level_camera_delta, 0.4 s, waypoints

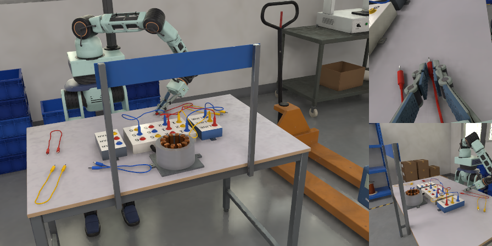R -145 725 1778, -60 57 -56, -68 0 73, 11. Base. Camera 1546, -1 41 91, 100 3 0

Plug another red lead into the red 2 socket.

R504360475509503490494 B500500500
